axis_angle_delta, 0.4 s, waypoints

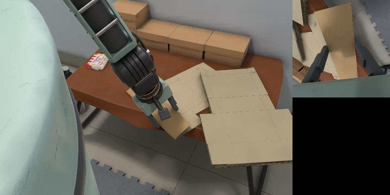R 538 -91 10, 30 -25 -92, -71 59 -39, 59. Camera -5 -232 579, 71 25 -66, 29 -96 -6

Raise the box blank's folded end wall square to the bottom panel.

position: 0.7 -0.3 0.6; rotation: -0.64 -0.77 0.05 8.1; gripper: 7.4
